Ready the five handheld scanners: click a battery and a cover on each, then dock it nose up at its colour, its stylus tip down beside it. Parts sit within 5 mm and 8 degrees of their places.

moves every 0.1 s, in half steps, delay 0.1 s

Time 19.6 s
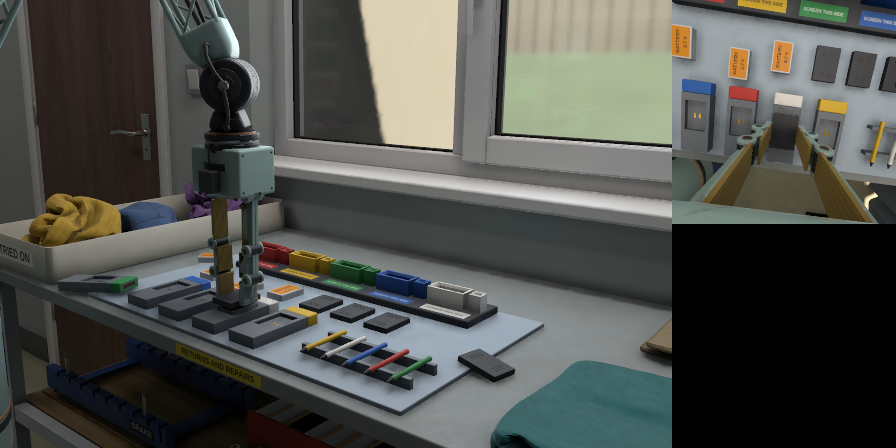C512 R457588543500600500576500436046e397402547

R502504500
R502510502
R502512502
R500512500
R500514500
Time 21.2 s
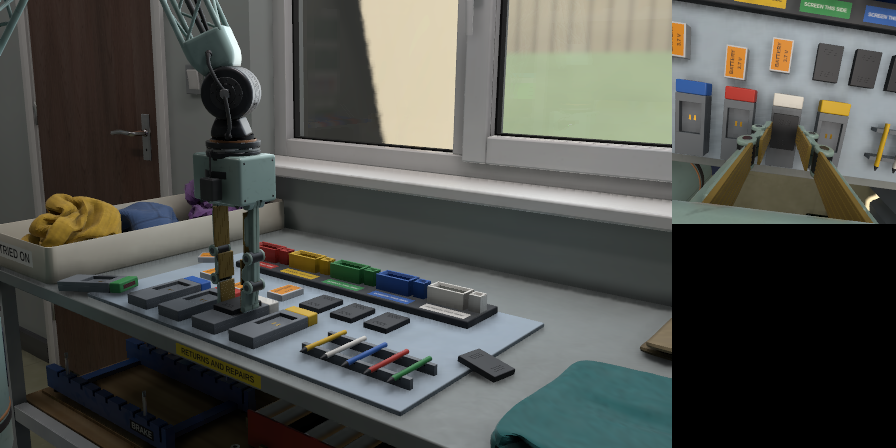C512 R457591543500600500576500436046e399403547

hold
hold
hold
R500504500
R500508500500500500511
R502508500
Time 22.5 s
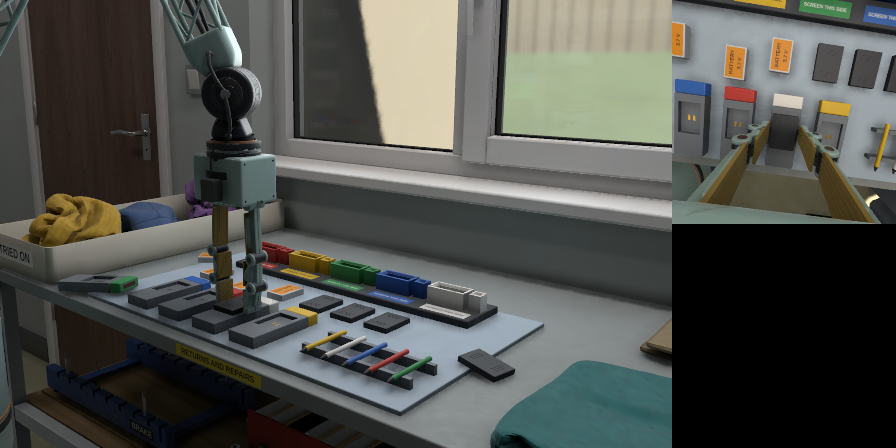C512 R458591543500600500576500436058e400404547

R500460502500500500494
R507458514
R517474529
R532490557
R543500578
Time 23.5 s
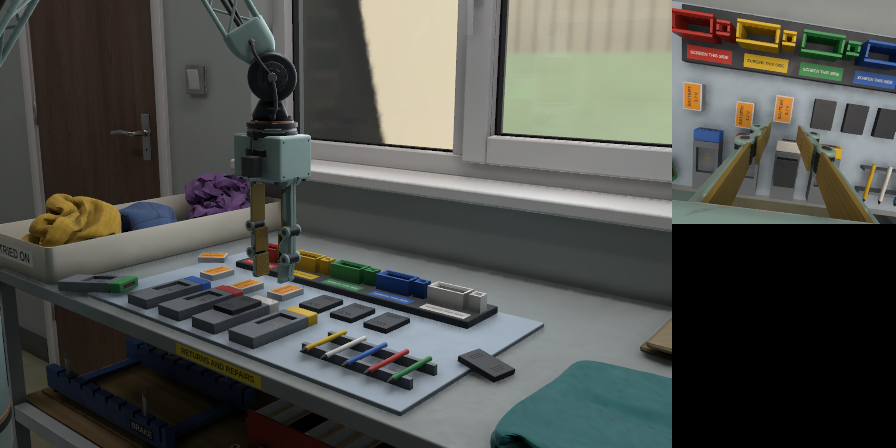C512 R473587569499600498576500436052e405407564

R513524523
R504518508
R500508502504502498500
hold
hold
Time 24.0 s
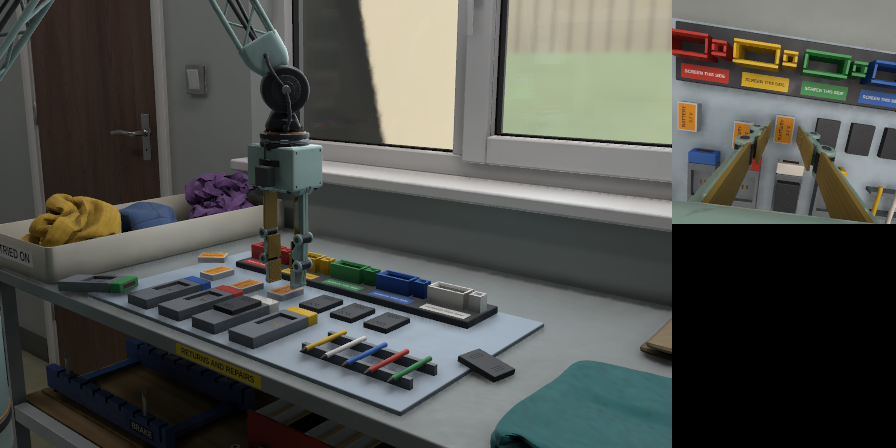C512 R475591574500600500576500435052e408410566

R500508500
R500518498
R500520498
R500514500
R500506500
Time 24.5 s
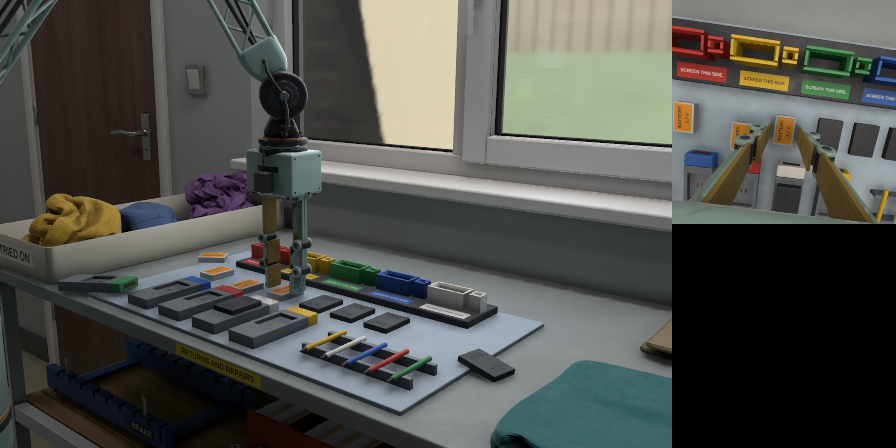C512 R475594574500600500576500435052e411411566

hold
R500500500
R500500500500500500474
hold
R500500500
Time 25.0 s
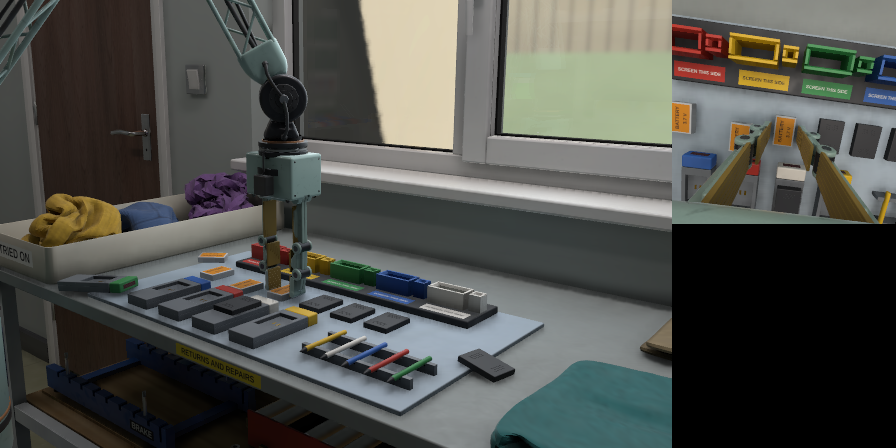C512 R475594574500600500576500435049e411411566

hold
hold
hold
hold
hold
R500478496
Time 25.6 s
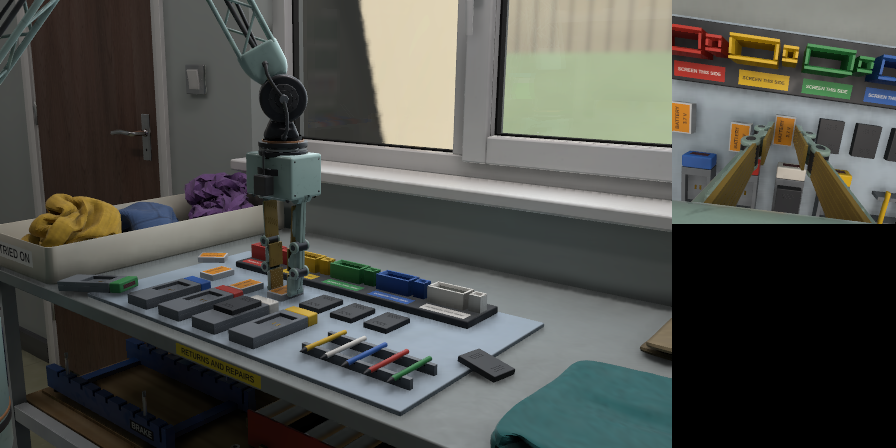C512 R475594574500600500576500435038e411411566

R499458484
R498450454
R501460424
R498474400
R499486390
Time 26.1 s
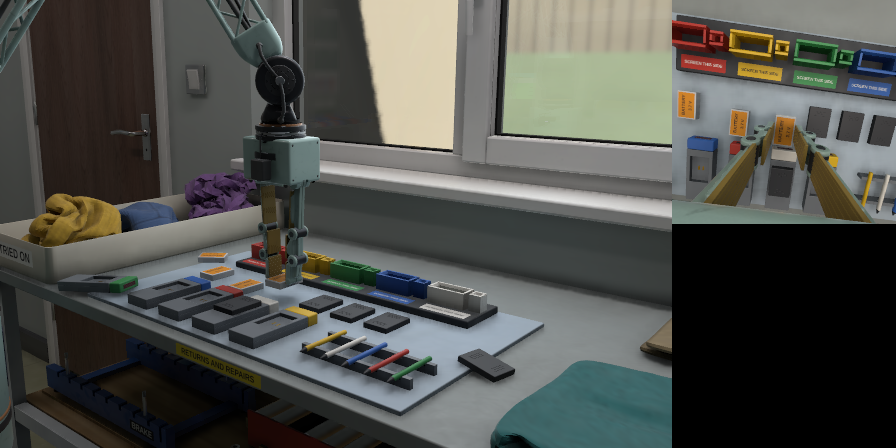C512 R475584559500600501576501435038e404406556

R499498386
R499502388
R498508398
R496512414
R498518444
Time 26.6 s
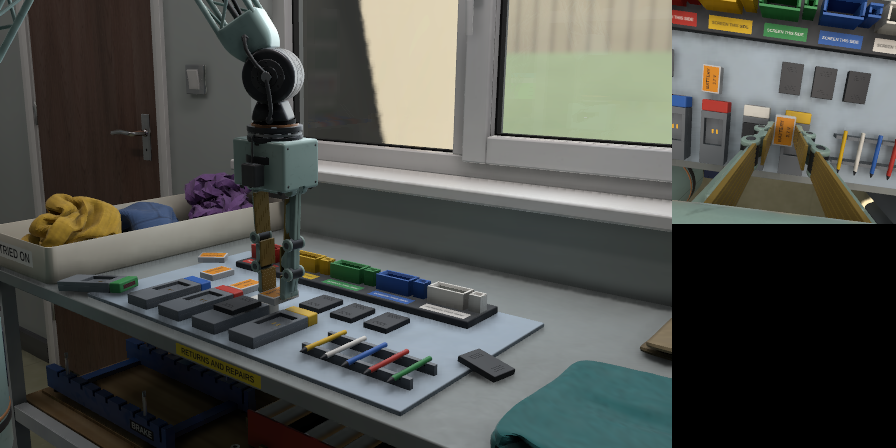C512 R475585534500600502576502435038e404407541

R499522470
R500516490
hold
hold
R502502498
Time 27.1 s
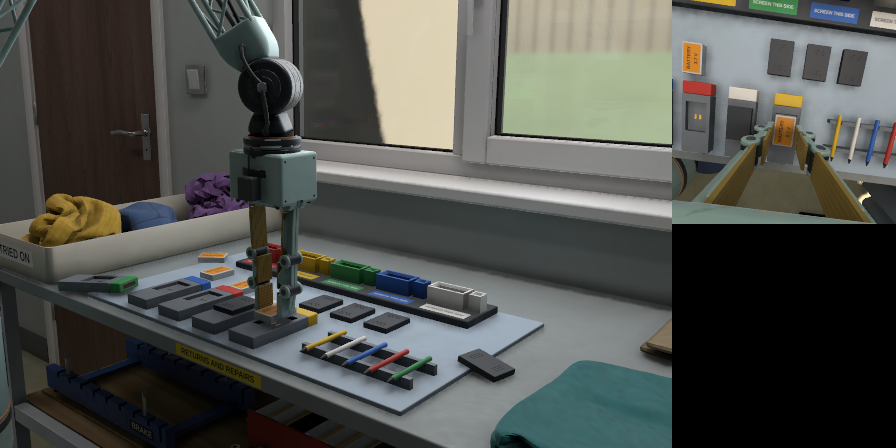C512 R475588528500600500576500435038e406408539

R502504496
R502506498
R500504500
R500506500
R498508500
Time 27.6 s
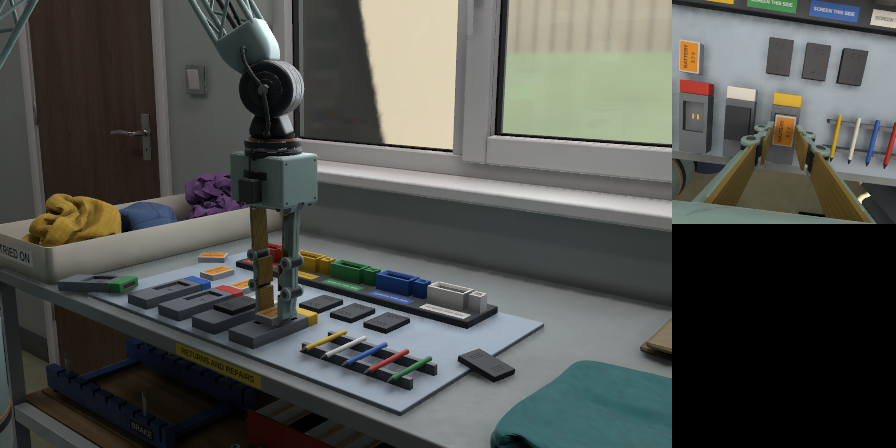C512 R475589527500600500576500435038e407409539

R500516500
R500524498
R500530498
R500536498
R500534498
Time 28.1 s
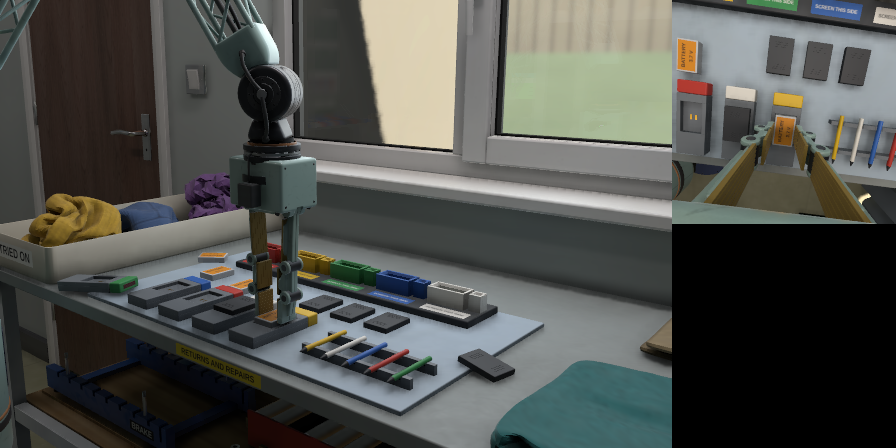C512 R475591528500600500576500435039e409410538

hold
hold
R500516498
R500504498
R500496498
R500490498
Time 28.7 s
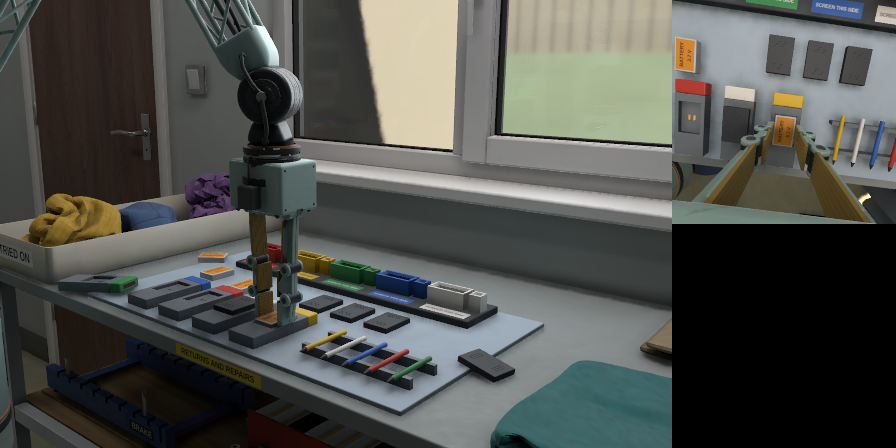C512 R475591527500600500576500435038e408410538

R502490500
hold
hold
hold
R500504500
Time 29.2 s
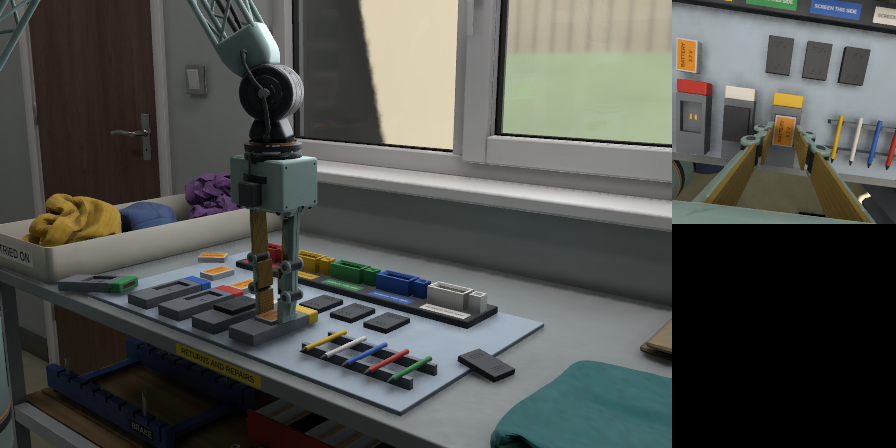C512 R475590527500600500576500435038e408409538

R500510500500500500511
hold
R500502500
hold
hold
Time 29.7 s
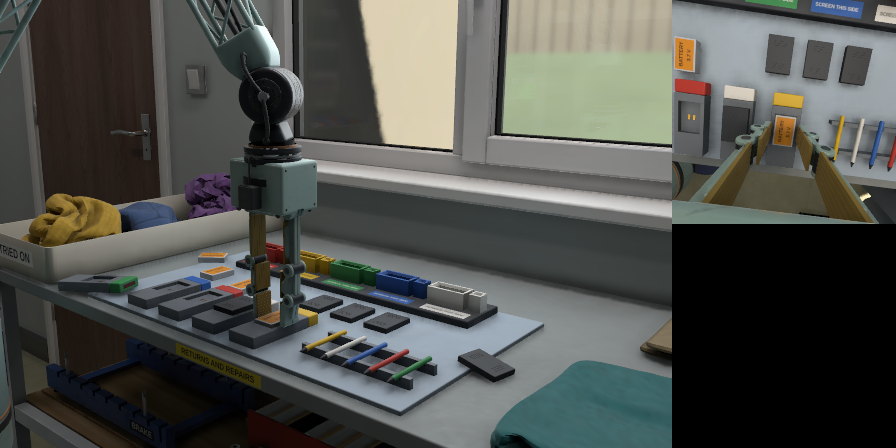C512 R475591527500600500576500435050e409410538

hold
R504484498500498500500
R514468493500494500510
R539468482502486502500
R569482471502478502500
R594492460504464504500
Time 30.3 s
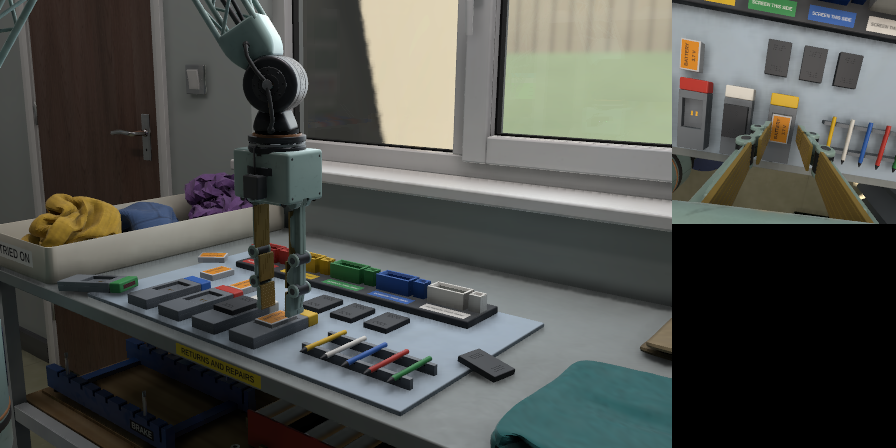C512 R481586525499600501580501441056e409411537

R606496455504452504500
R614500451506442502500
R612502451506436500500
R610502451508434500500
R608504455508434498500
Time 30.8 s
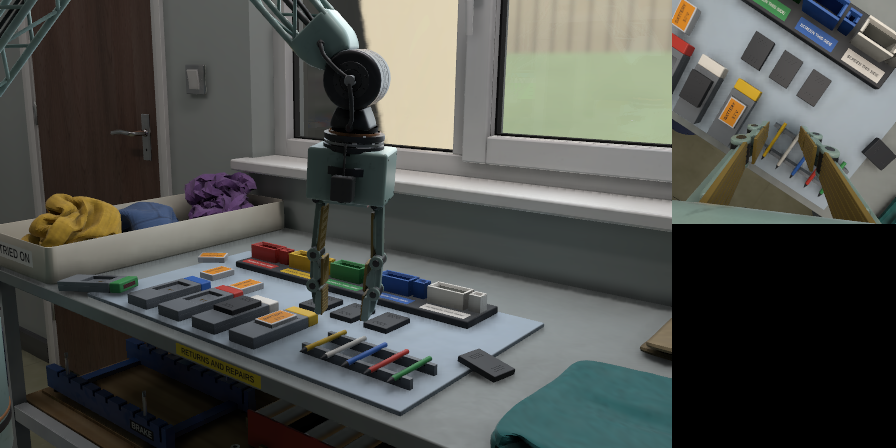C512 R509585513493600505599507486060e428427528

R606504455508436498500
R600504456508440496500
R596506458508444496500
R590504460508452496500
R587508464506460496500
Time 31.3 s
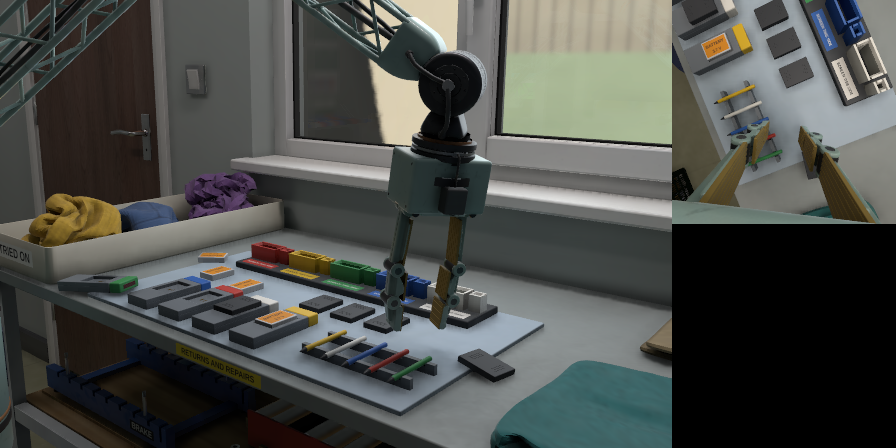C512 R535585501488599509591507541060e445449520

R581510467506466494500
R571512471504474494500
R557514476502482496500
R537520484502488496500
R524522489
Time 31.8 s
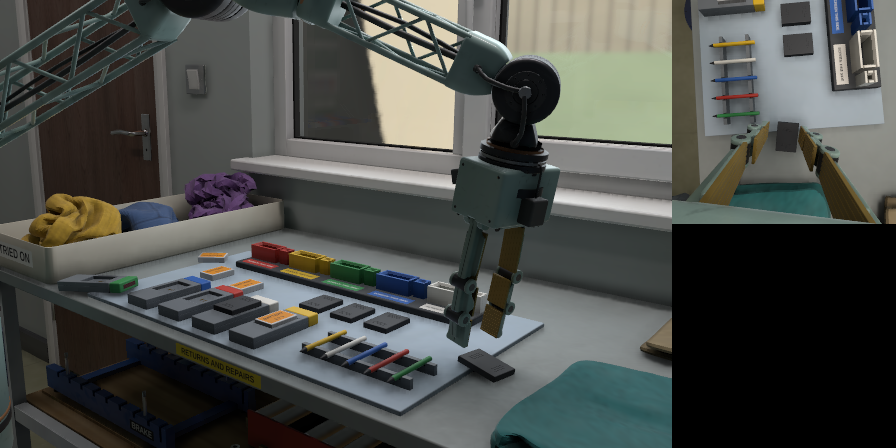C512 R553587494487599510578504563060e456469515

R510514496500498496500
R504506500
hold
hold
R500514500
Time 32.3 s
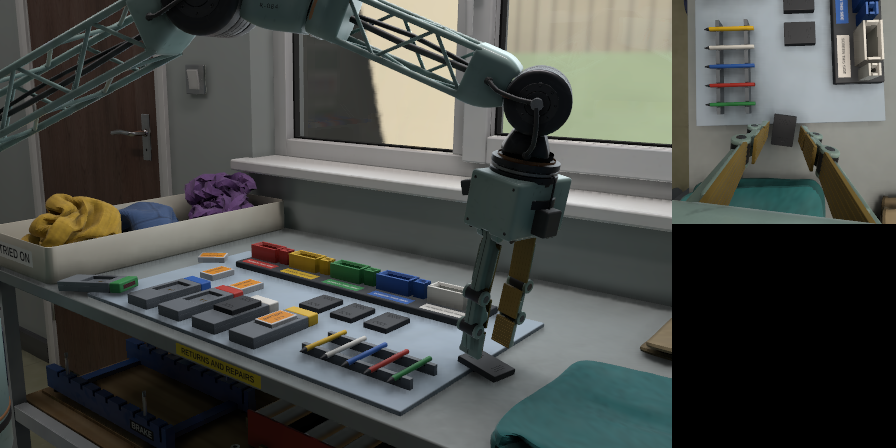C512 R555590493488599510577502564060e456471515

R502530498
R502536498
R500526498500498500500
R498512500
R500504500500500500500
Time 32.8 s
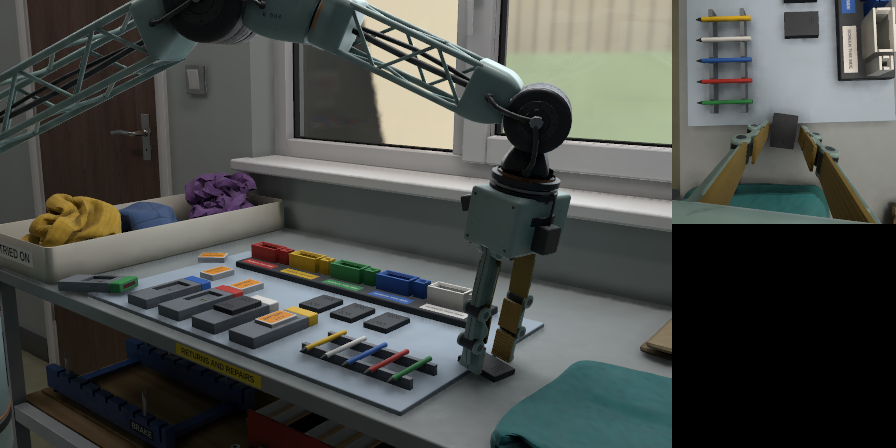C512 R555597493488599510576503565060e458474514

hold
R500500500500500500474
hold
hold
hold
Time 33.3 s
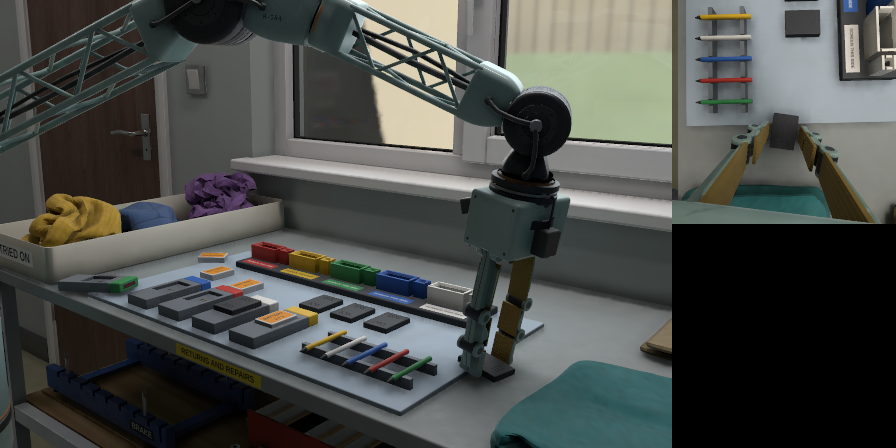C512 R555596493488599510576502565048e458474514

hold
hold
hold
hold
R492476504500504500500
R482454509498510500500
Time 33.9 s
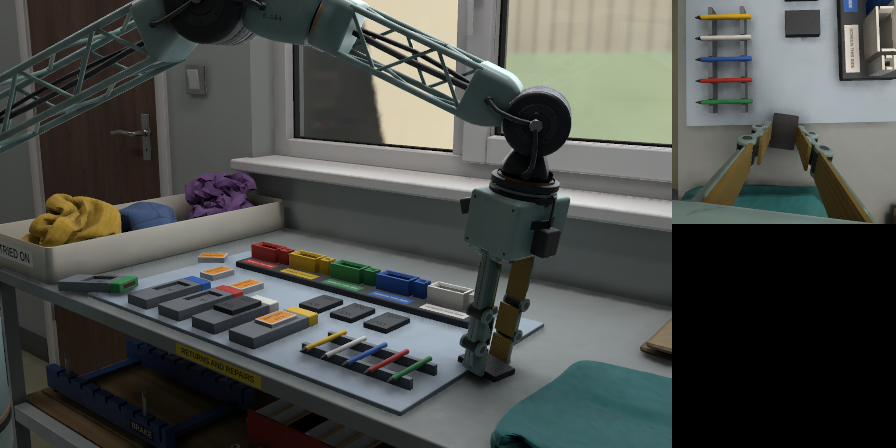C512 R555595493488599510577503564046e457472514

R459446518496518500500
R437462527494524500500
R417474536494534502500
R410480540494542502500
R404488542494548502500
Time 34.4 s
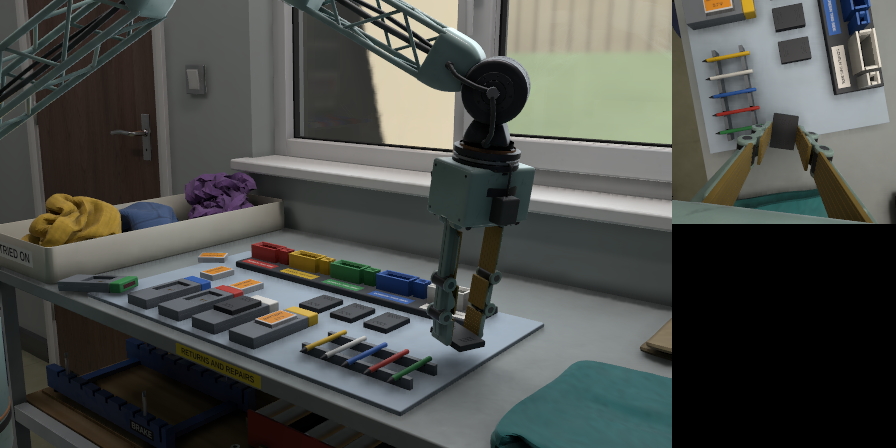C512 R540586499492599508589504545046e443447520

R400490542492554502500
R396494544492562504500
R392494549492566504500
R386494551492568502500
R382494553494570502500
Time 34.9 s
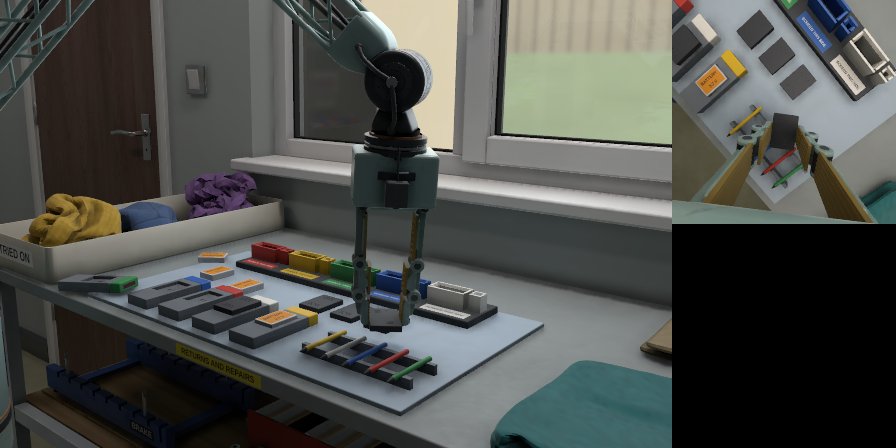C512 R512585511497600504600503491046e424423529

R380496553496566500500
R382498553496560502500
R392502547498548502500
R408508540498536504500
R437516527500522506500
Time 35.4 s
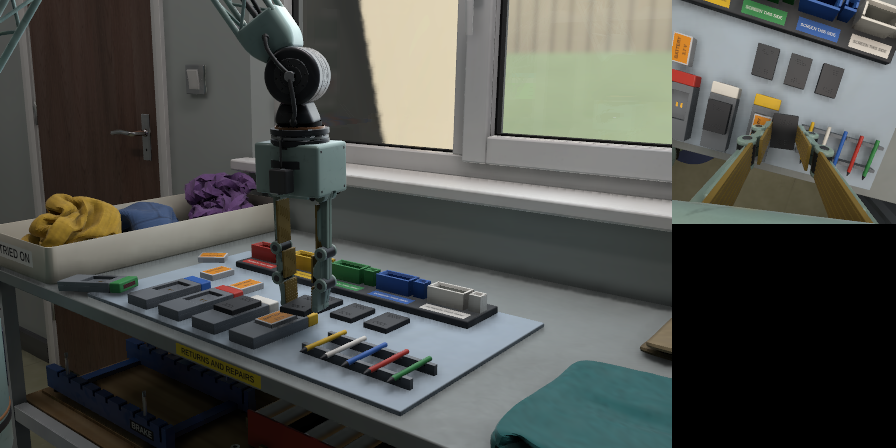C512 R482584525502600500581498441046e405408538

R467520515502510504500
R488518505502504504500
hold
R502500500
hold
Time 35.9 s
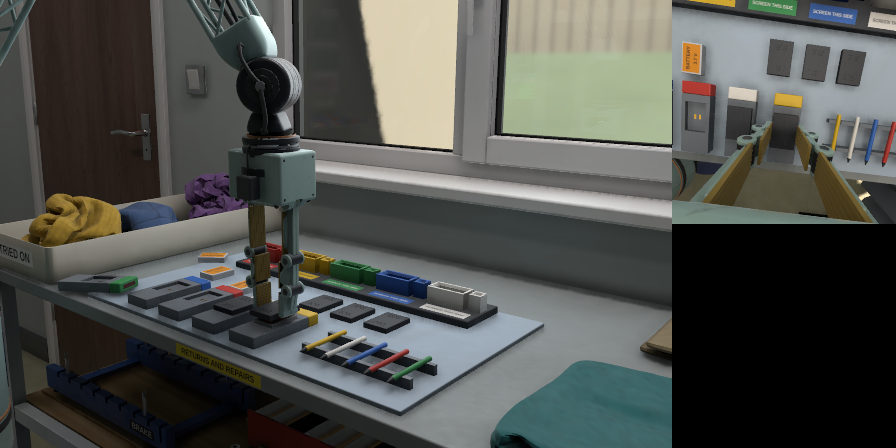C512 R475588528500600500576500435046e406408539

hold
hold
R500504500500498500500
R502510500
R502512500500498500500
R502512500
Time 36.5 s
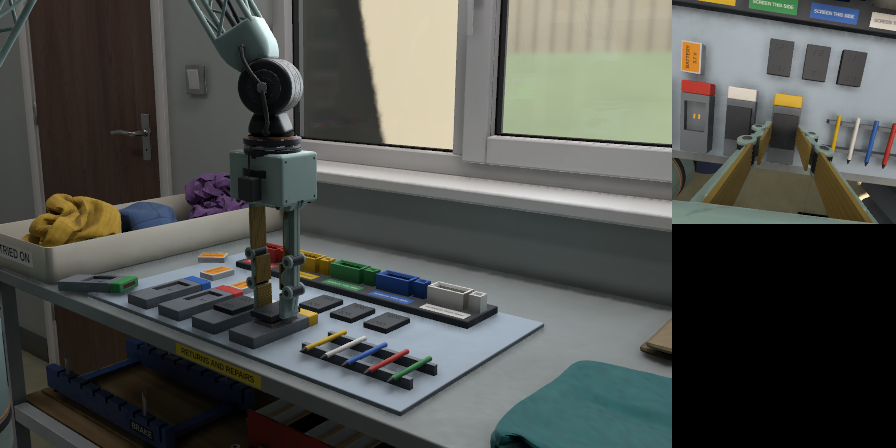C512 R475589528500600500576500436046e407409539

R500514500
R500520500
R500522500
R500528500
R500530500
